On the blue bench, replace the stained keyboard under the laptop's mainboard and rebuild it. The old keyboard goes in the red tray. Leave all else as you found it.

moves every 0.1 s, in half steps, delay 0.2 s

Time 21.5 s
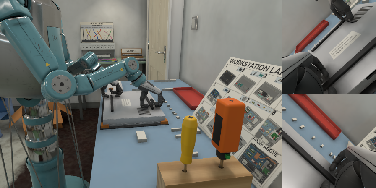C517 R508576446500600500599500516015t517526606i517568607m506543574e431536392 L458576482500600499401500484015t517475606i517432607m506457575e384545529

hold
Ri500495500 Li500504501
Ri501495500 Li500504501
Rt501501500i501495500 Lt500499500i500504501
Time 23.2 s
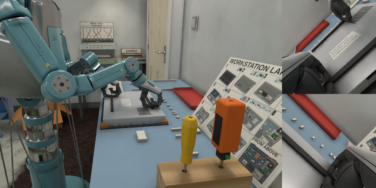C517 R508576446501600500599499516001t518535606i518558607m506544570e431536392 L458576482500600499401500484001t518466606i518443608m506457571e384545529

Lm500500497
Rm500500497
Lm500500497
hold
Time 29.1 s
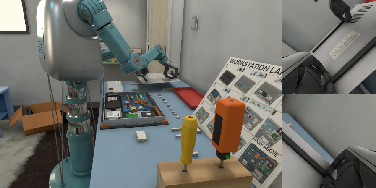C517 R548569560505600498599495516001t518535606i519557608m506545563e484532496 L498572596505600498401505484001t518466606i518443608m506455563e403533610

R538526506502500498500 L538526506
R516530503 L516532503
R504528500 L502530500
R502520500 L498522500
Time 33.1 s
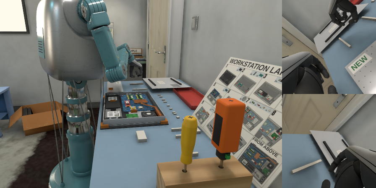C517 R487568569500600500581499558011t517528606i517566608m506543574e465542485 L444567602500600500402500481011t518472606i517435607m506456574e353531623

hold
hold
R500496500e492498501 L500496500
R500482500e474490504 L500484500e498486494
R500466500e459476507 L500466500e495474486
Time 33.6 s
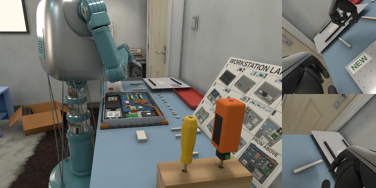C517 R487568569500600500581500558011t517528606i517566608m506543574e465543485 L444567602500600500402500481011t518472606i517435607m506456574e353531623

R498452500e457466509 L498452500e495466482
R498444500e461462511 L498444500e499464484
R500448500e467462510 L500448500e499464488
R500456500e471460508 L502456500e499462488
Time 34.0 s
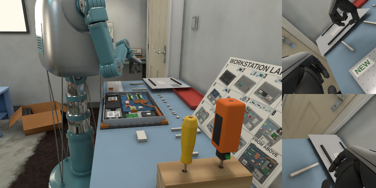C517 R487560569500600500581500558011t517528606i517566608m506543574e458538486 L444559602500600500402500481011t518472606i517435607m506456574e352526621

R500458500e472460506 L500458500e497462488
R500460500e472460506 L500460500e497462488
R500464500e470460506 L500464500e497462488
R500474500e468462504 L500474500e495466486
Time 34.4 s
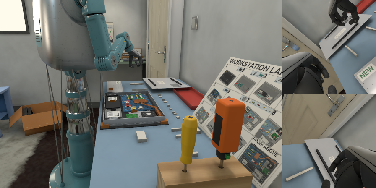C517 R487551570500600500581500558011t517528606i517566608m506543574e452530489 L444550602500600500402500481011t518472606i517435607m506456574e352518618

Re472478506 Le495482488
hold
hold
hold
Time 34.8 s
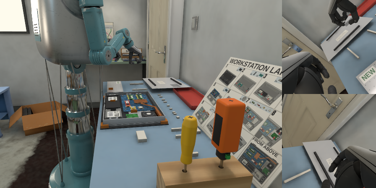C517 R487546569500600500581500558011t517528606i517566608m506543574e446522490 L444545602500600500402500481011t518472606i517435607m506456574e351512615

hold
hold
B498496496
B494488487
B488477475
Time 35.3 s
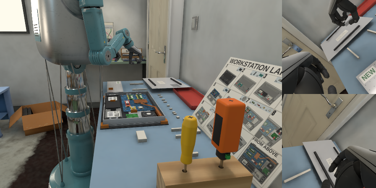C517 R487546569500600500581500558011t517528606i517566608m506543574e445523490 L444545602500600500402500481011t518472606i517435607m506456574e351512615

B483467462
B478458452
B474451445
R500500498 B471447440
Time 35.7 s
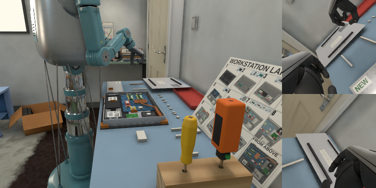C517 R490546557500600500584500554011t517528606i517566608m506543574e444523477 L449545592500600500401500487011t518472606i517435607m506456574e359512608

B470445437
B470445437
B472448441
B475454447
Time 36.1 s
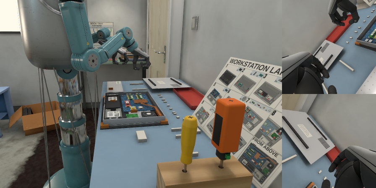C517 R497546516500600500592500539011t517528606i517566608m506543574e437523443 L462545557500600500400500504011t518472606i517435607m506456574e377512588

B479461455
B484470465
B490480476
B495491489
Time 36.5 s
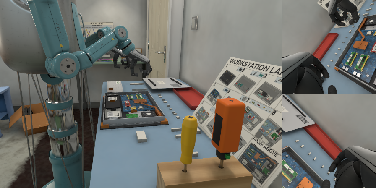C517 R495546469500600501598500520011t517528606i517566608m506543574e425523414 L469545516500600500403500523011t518472606i517435607m506456574e390512567

hold
hold
hold
hold
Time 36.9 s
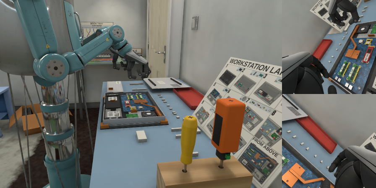C517 R493546459500600501599500516011t517528606i517566608m506543574e420523407 L470545507500600500404500527011t518472606i517435607m506456574e393512561

hold
hold
hold
R513512515e520498501
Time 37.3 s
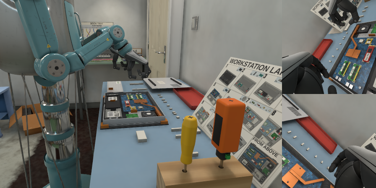C517 R494546460500600500599500516011t517528606i517566608m506543574e421523407 L470545508500600500404500527011t518472606i517435607m506456574e393512561

R522526528e538494499
R521548523e541494483
R509568513e532494466
R502578504e529494462
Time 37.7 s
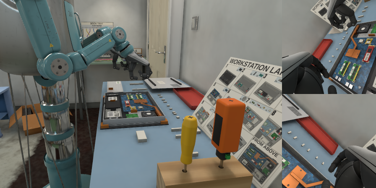C517 R495548462500600500599500516011t517528606i517566608m506543574e425522407 L469545508500600500404500527011t518472606i517435607m506456574e393512561

R500578500e524492466
R500578498e513496481
R500574498
R498562500
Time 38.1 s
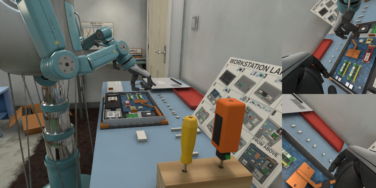C517 R497564464500600500599500516011t517528606i517566608m506543574e431521400 L470545508500600500404500527011t518472606i517435607m506456574e393512561

R498546502
R500532500
R500524500500500500500
R500514500
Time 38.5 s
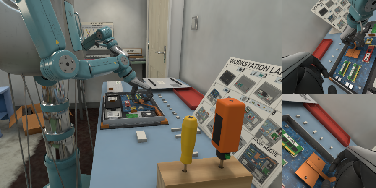C517 R497577464500600500599500516011t517528606i517566608m506543574e430521400 L470545508500600500404500527011t518472606i517435607m506456574e393512561

R500506500
hold
hold
Rt500503500i500496500
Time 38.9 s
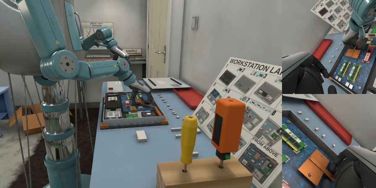C517 R497580464500600500599500516011t517528606i518565607m506543574e430521401 L470545508500600500404500527011t518472606i517435607m506456574e393512561

hold
Rt501503500i501496500
Rt500503500i500496501
Ri500496501
Rt500503500i500496500
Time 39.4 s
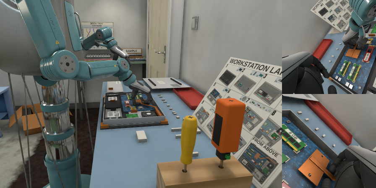C517 R497580464500600500599500516007t517531606i518561607m506543574e430521401 L470545508500600500404500527011t518472606i517435607m506456574e393512561

Rt500503500i500495500
Rt500499500
Ri500496501
Rt501499500i500500501
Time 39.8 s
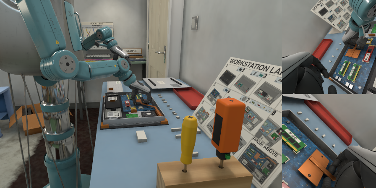C517 R497580464500600500599500516001t517534606i519557607m506543574e430521401 L470545508500600500404500527011t518472606i517435607m506456574e393512561

Rt501509496i501493496m500500499
Rt502518491i503486490m500500497
Rt503523486i505481485
Rt503520487i504482487m500500497
Rt503519488i504484489m500500497
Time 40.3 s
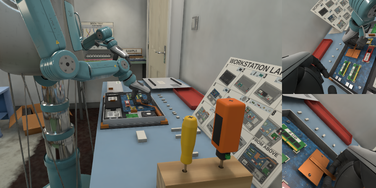C517 R497580464500600500599500516000t518538605i520551605m506543572e430521401 L470545508500600500404500527011t518472606i517435607m506456574e393512561

Rm500500497
Rt503520487i504483488m500500497
Rt503521486i504482486m500500497
Ri504481486m500500497
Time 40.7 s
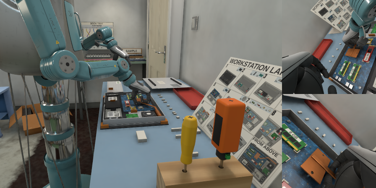C517 R497580464500600500599500516000t518540605i520550606m507544568e430521401 L470545508500600500404500527011t518472606i517435607m506456574e393512561

Rt503521485m500500497
Rt503522485
Rm500501498
R500500500t503522484i504481484
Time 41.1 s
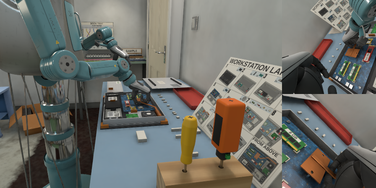C517 R497580464500600500599500516000t518540606i520550607m507544565e430521401 L470545508500600500404500527011t518472606i517435607m506456574e393512561

Rt503520485i504483486
Rt503519485
Ri504484486
hold
Rt503519484
Rt503516487i504487488m500500498
Rt502511490i503492491m500500499
Rt501499497i501504498m500500502
Rt499486501i499517502m500499507
Rt499483503i498519503m500499508
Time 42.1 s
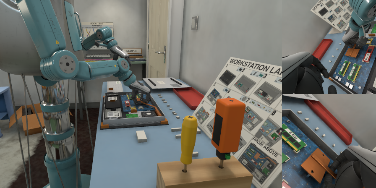C517 R497580464500600500599500516000t518541605i519550606m507545561e430521401 L470545508500600500404500527011t518472606i517435607m506456574e393512561

Ri498514503m500500506
Rt500495501m500500506
Rt500498499i499502500m500499505
Rt500504498i500496498m500499502
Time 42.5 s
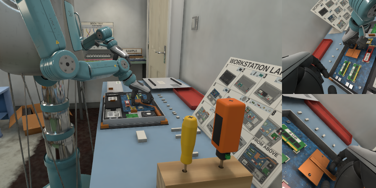C517 R497580464500600500599500516016t517525607i518568608m507544570e430521401 L470545508500600500404500527011t518472606i517435607m506456574e393512561

Rt501511496i502490496m500500497
Rt501517493i503484492m500500497
Rt501515495i502487494m500500497
R500492502t501508497i501493497m500500498
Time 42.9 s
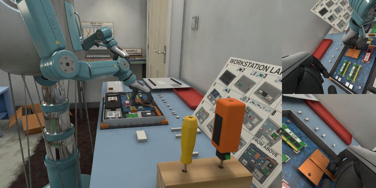C517 R497580464500600500599500516006t518531604i519562605m507544571e430521401 L470545508500600500404500527011t518472606i517435607m506456574e393512561

R502472504t500497502i499503502m499500500
R504458506500496500500t498484507i497517506m500500502
R506468506500482500500t496477507i496524507m500501504
R504486506500468500500t498481504i497520504m500500502
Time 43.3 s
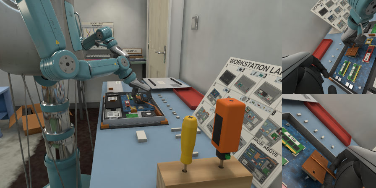C517 R497578464500600500599500516000t518539602i520555602m506544569e430521401 L470545508500600500404500527011t518472606i517435607m506456574e393512561

R504496504500462500500t499489500i498510501m500500503
R504496506500462500500
R503498508500462500500t500498500
R503498508502462500500
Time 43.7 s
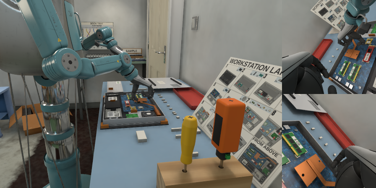C517 R498573466500600500593500538031t515516608i516579609m506544573e434520396 L470545508500600500404500527011t518472606i517435607m506456574e393512561

R504500506502462502500
R505500508500460502500
R505500510500460500500
R505500508500462500500
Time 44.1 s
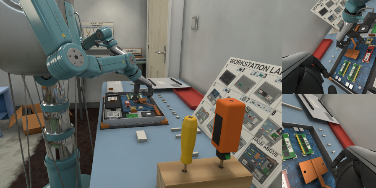C517 R499573467500600500581500559032t516515608i516580609m506544574e440517391 L470545508500600500404500527011t518472606i517435607m506456574e393512561

R503500508500462502500
R505500508500462502500
R505500508502462500500
R505498508502462500500
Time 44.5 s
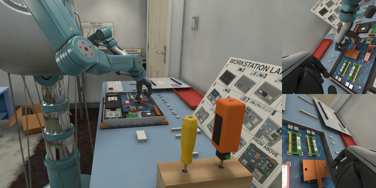C517 R500573469500600499558500582032t516515608i516580609m506544574e449512389 L470545508500600500404500527011t518472606i517435607m506456574e393512561

R503500508500462500500
R505500508500462500500
R505500510500462502500
R505498510500462502500
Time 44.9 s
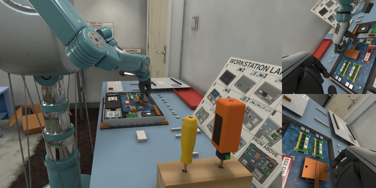C517 R501573471500600500533500594032t516515608i516580609m506544574e457507389 L470545508500600500404500527011t518472606i517435607m506456574e393512561

R503500510500462500500
R503500508500462500500
R503500510500462500500
R505498508500464500500
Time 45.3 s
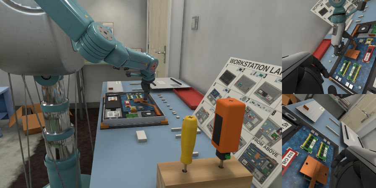C517 R502573473500600500506500600032t516515608i516580609m506544574e462503394 L470545508500600500404500527011t518472606i517435607m506456574e393512561

R504500506500474500500
R502500504500482500500
R500500502500490500500
hold
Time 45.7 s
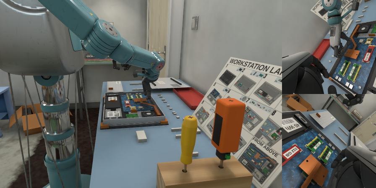C517 R503573475500600500486500599032t516515608i516580609m506544574e466501401 L470545508500600500404500527011t518472606i517435607m506456574e393512561

R500500500500498500500
hold
hold
R500512504500504500500
